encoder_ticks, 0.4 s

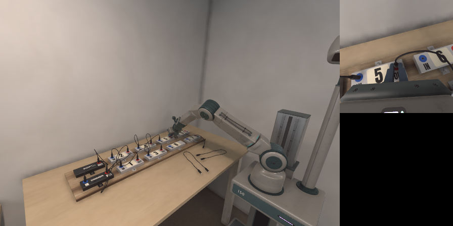R joints 66 57 -35 80 64 14 -35, 64 -751 58, -12 -65 -75, -98 18 1, 11. Torso joints 515. Base. Camera 912 184 646, -63 -71 -30, -76 65 4
2800,2702,1647,2960,2776,2213,1655,11,515,0,0,2048

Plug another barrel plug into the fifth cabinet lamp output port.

2788,2704,1621,2955,2758,2245,1684,0,514,0,0,2048
